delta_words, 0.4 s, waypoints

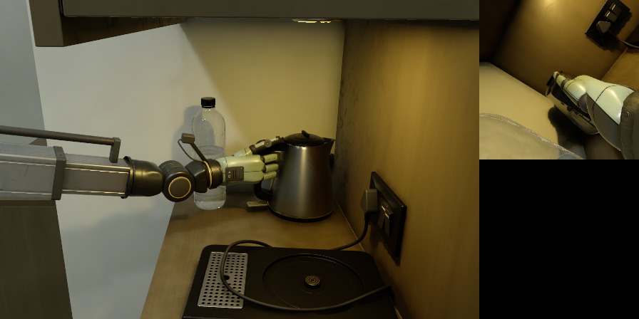R 58 306 942, 46 -4 89, 89 0 -46, 0, tips 63 98 78, 22 59 92, 5 54 92, -12 56 90. Camera 441, 0 33 94, 100 -1 0

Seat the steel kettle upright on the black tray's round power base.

R down 1 away 1 ccw 2t501498502i500495495m500496494r501496495
